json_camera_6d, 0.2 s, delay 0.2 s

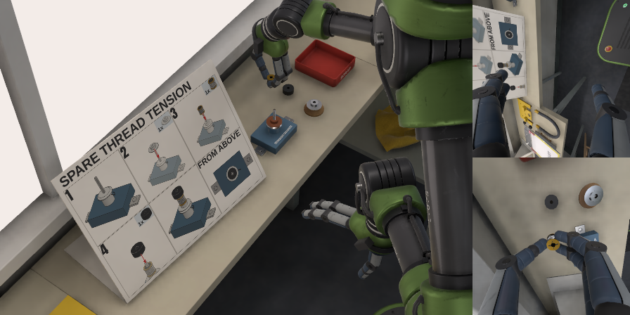R 79 -187 1809, 3 65 76, 68 54 -49, 9, tips 0 -13 145, 12 14 146, -12 13 146. L 183 149 1390, -41 25 88, 63 77 8, 126, tips 0 75 145, 12 -74 147, -12 -74 147. Base. Camera 1349, -2 -65 -76
{"right": {"position": [0.079, -0.187, 1.809], "rotation": [0.728, -0.535, 0.429, 0.685, 0.541, -0.488], "gripper": 0.009, "thumb": [0.000, -0.013, 0.145], "index": [0.012, 0.014, 0.146], "middle": [-0.012, 0.013, 0.146]}, "left": {"position": [0.183, 0.149, 1.390], "rotation": [0.654, -0.588, 0.475, 0.634, 0.770, 0.080], "gripper": 0.126, "thumb": [0.000, 0.075, 0.145], "index": [0.012, -0.074, 0.147], "middle": [-0.012, -0.074, 0.147]}, "base": [0.000, 0.000, 0.000]}

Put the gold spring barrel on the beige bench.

{"right": {"position": [0.080, -0.152, 1.863], "rotation": [0.728, -0.535, 0.429, 0.686, 0.545, -0.483], "gripper": 0.000, "thumb": [0.000, -0.008, 0.143], "index": [0.012, 0.009, 0.145], "middle": [-0.012, 0.008, 0.145]}, "left": {"position": [0.183, 0.150, 1.390], "rotation": [0.655, -0.588, 0.475, 0.633, 0.770, 0.081], "gripper": 0.126, "thumb": [0.000, 0.075, 0.145], "index": [0.012, -0.074, 0.147], "middle": [-0.012, -0.074, 0.147]}, "base": [0.000, 0.000, 0.000]}
